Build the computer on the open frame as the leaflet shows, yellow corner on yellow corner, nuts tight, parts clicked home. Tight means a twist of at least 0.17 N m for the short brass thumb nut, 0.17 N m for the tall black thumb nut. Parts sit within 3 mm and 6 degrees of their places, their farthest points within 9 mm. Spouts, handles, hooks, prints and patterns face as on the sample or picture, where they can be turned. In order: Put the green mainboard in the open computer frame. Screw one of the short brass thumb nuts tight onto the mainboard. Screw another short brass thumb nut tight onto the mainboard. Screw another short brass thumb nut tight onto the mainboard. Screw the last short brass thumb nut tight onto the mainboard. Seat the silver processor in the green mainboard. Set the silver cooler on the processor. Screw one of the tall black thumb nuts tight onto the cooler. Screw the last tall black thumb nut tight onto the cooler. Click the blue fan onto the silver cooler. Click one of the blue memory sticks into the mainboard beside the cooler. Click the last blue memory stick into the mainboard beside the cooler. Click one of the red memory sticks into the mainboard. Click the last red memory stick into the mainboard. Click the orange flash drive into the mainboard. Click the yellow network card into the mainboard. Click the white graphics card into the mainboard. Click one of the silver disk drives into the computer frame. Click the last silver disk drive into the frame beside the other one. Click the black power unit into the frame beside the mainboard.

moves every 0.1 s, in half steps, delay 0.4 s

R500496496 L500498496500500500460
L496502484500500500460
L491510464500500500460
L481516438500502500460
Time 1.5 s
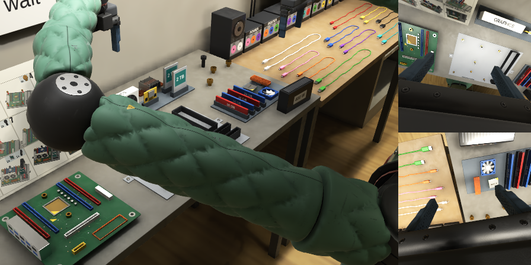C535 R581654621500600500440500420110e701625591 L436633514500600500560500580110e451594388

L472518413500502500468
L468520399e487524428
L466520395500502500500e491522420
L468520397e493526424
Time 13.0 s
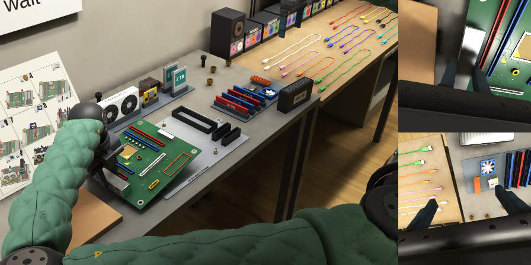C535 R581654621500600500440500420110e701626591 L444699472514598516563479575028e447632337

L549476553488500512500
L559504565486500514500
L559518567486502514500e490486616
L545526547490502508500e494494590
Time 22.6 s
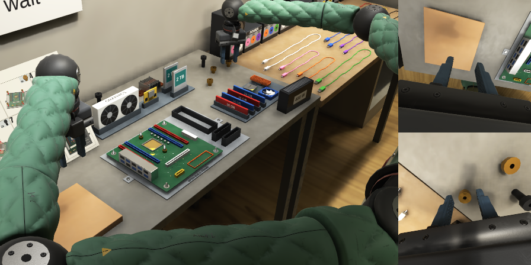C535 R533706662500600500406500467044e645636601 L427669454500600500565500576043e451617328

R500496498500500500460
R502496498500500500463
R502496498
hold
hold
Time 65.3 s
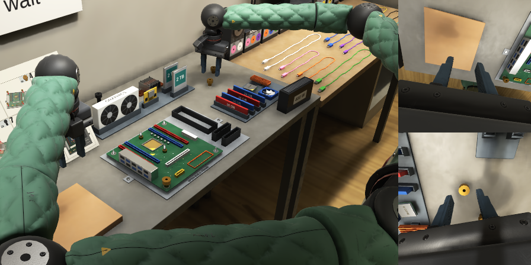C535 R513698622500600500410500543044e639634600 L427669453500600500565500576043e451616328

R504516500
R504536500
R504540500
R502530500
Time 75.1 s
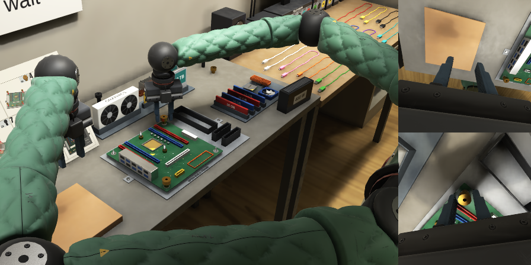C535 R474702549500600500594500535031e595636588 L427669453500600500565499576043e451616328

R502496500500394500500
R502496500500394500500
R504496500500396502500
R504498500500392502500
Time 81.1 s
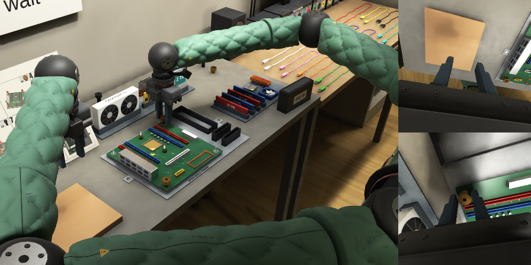C535 R474702549500600500579500439031e595637588 L427669453501600500565499576043e451616328

R502498500500394502500
R502498500500394500500
R502498500500394500500e486504494
R504498500500394500500
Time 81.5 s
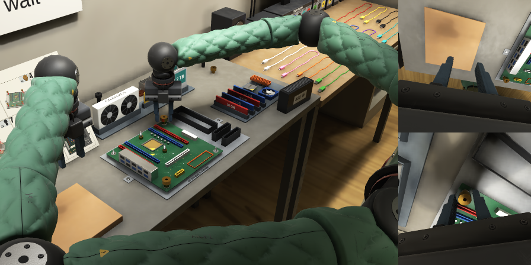C535 R474702549500600500599500515031e595637588 L427669453501600500565499576043e451616328

R504496500500394500500
R504498500500396502500
R502496500500394502500
R502498500500394500500e486502494
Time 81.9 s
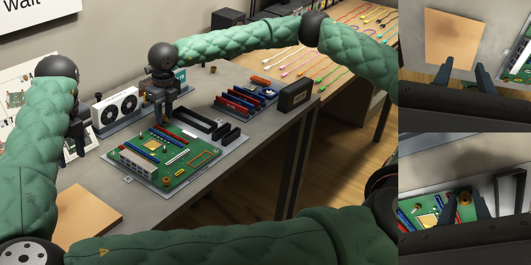C535 R474703549500600500557500582031e595637588 L427669453501600500565499576043e451616328

R502498500502394500500
R502496500500394500500
R504496500500396500500
R504496500500394500500
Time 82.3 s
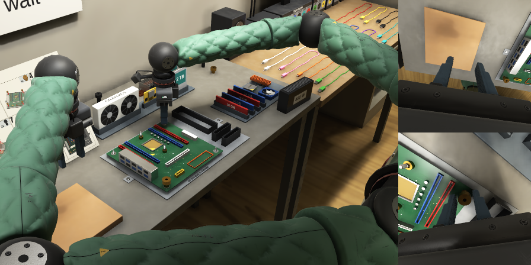C535 R474703549500600500480500598031e595637588 L427669453501600500565500576043e451616328

R504498500500392500500
R502498500500394500500e488502496
R502498500500392500500
R502496500500392500500
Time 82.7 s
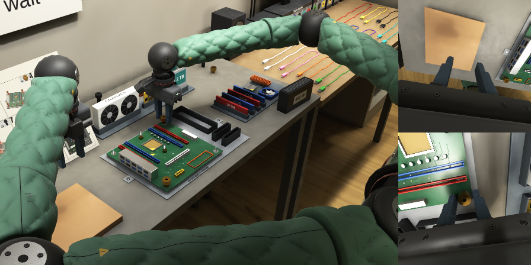C535 R475703549500600500416500554031e595637588 L427669453501600500565499576043e451616328

R502496500500396500500
R504496500500394500500
R504496500500396500500
R502498500500392500500e486504494
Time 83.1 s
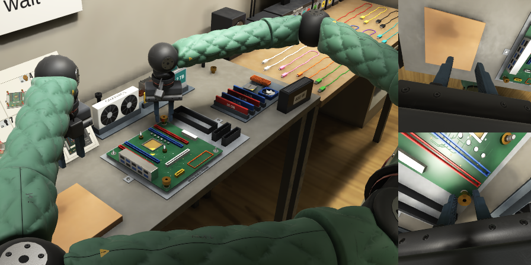C535 R474703549500600500403500476031e595637588 L427669453501600500565499576043e451617328

R502498500500394500500
R502496500500402500500
R504498500500418500469
R504498500500466500500
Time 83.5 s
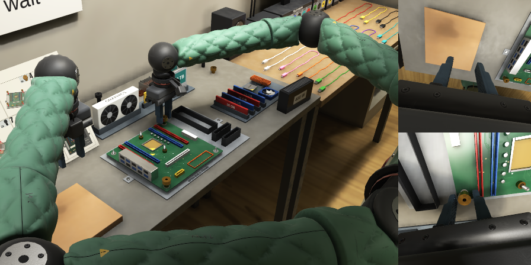C535 R475702549500600500450500414031e595637588 L427669453501600500565500576043e451616328

R504498500500524500500
R502496500500568500500
R502496500500594502500e488500496
R502496500500604502500
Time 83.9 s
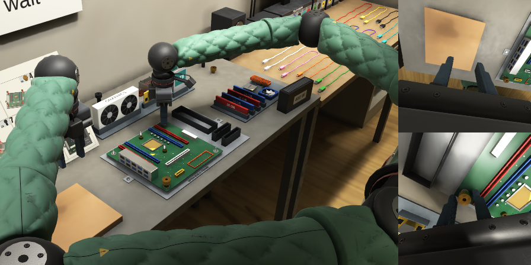C535 R475703549500600500513500401029e595637588 L427669453501600500565499576043e451616328

R502496500500606500500
R502496500500606500500
R502496500500606500500
R502496500500606500500
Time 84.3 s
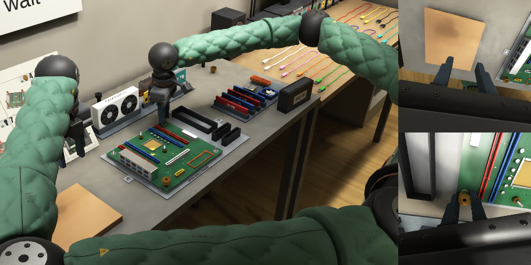C535 R475703549500600500460500408021e595637588 L427669453500600500565500576043e451616328

R502496500500606500500e486506494
R502496500500608500500
R502496500500606502500
R502496500500604502500e490504496
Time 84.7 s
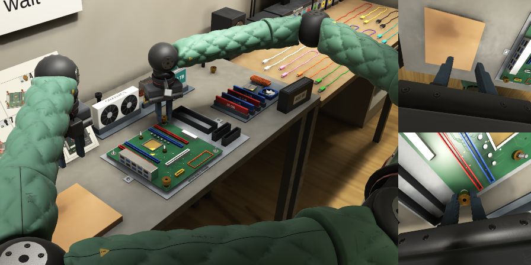C535 R475703549500600500406500466021e595637588 L427669453501600500565500576043e451616328

R502496500500604502500
R502498500500604502500
R502498500500604502500
R502498500500606502500
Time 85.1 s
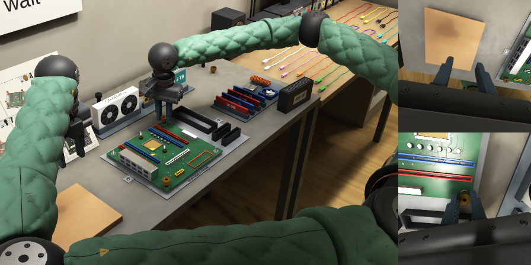C535 R475703549500600500411500545021e595637588 L427669453501600500565500576043e451616328

R502498500500608502500e488502496
R502498500500608502500
R502498500500604500500
R502498500500606500500
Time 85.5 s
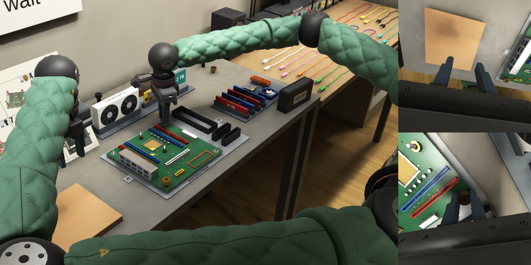C535 R475703549500600500470500595021e595637588 L427669453500600500565499576043e451616328

R502498500500606502500
R502498500500606502500
R502498500500606500500e486504494
R502498500500606502500
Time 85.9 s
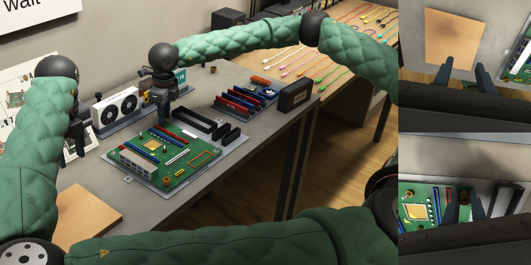C535 R475703549500600500549500587021e595637588 L427669453501600500565499576043e451617328

R502498500500606502500
R502498500500608500500
R502498500500606502500
R502498500500602502500e490502496
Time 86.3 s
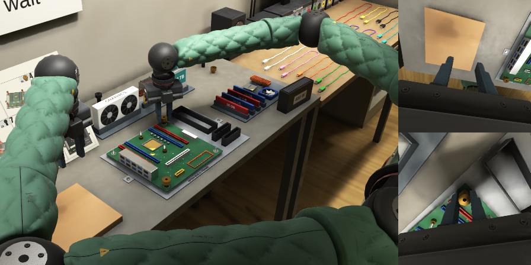C535 R475703549500600500597500526021e595637588 L427669453500600500565500576043e451616328

R502498500500590502500
R502498500500566500500
R502498500500536500500
hold
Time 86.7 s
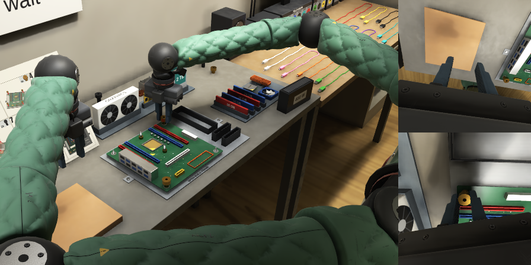C535 R475703549500600500585500448021e595638588 L427669453501600500565500576043e451616328

hold
R502498500500470502510
R502498500500438502500
R502498500500414500500
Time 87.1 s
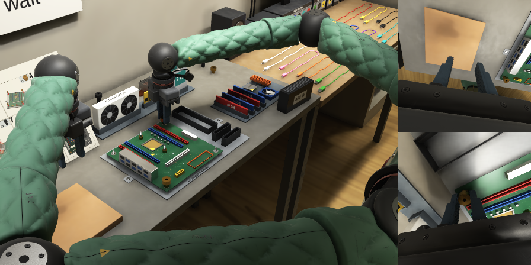C535 R475703549500600500558500418021e595637588 L427669453500600500565499576043e451616328

R502496500500400500500
R504496500500396500500e490502496
R504498500500396502500
R504496500500394502500
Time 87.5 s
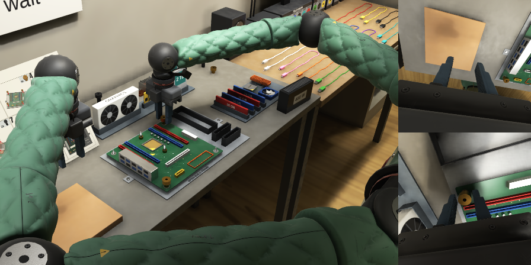C535 R474703549500600500580500440031e595637588 L427669453501600500565499576043e451617328

R502496500500394500500
R502498500502396500500
R502498500500394500500e486504494
R504496500500394500500
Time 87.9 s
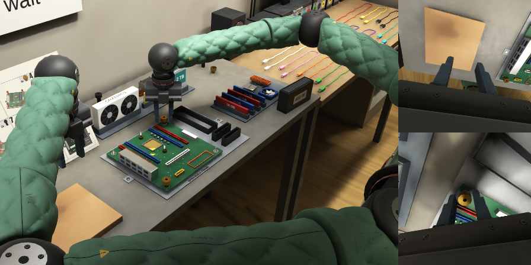C535 R474703549500600500599500516031e595637588 L427669453501600500565499576043e451617328

R504496500500394502500
R504498500500392500500
R502498500500392500500
R502498500500394500500e486506494
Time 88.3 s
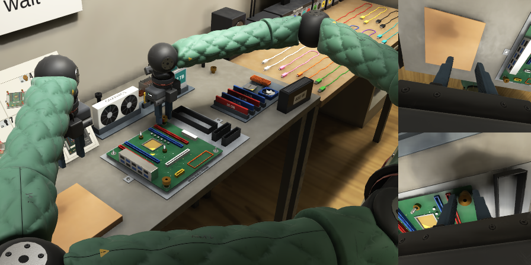C535 R474703549500600500565500576031e595637588 L427669453501600500565499576043e451616328

R502498500500394500500
R502496500500394502500
R504498500500394502500
R504496500500394500500e486500496
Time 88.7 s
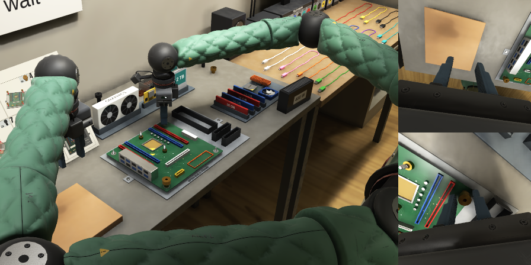C535 R474703549500600500480500598031e595638588 L427669453501600500565500576043e451616328

R502496500500394500500
R502496500500394500500
R502496500500394500500
R504498500500396500500
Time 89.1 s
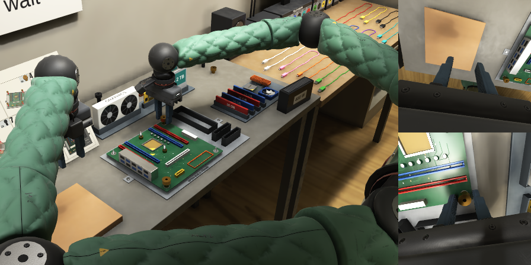C535 R475703549500600500416500553031e595638589 L427669453501600500565500576043e451616328

R504498500500396500500
R504498500500394500500e488500496
R502496500500394500500
R502496500500394500500
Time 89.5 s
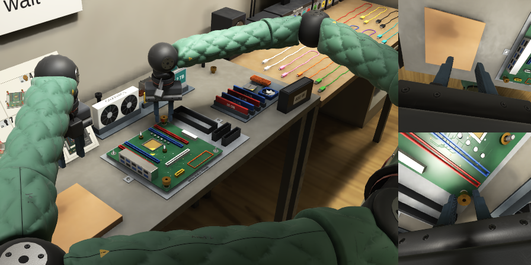C535 R474703549500600500403500476031e595637588 L427669453501600500565499576043e451617328

R502496500500394502500
R502496500500402502500
R504498500500420500469
R504498500500464500500
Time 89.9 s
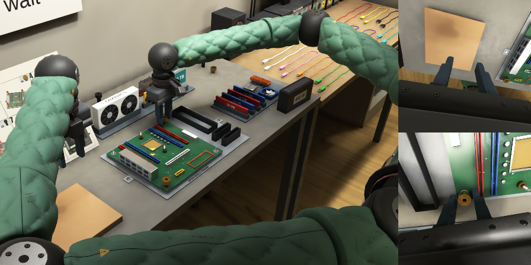C535 R474703549500600500450500413031e595636588 L427669453501600500565500576043e451616328

R502498500500526500500
R502498500500570500500e486504494
R502498500500594500500
R502498500500604500500
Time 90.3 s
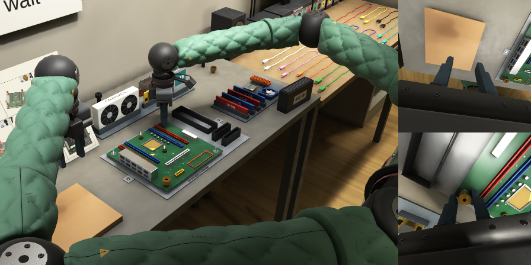C535 R475703549500600500513500401022e595637588 L427669453501600500565500576043e451616328

R502498500500604500500
R502498500500604500500e486502496
R502498500500606500500
R502498500500608500500
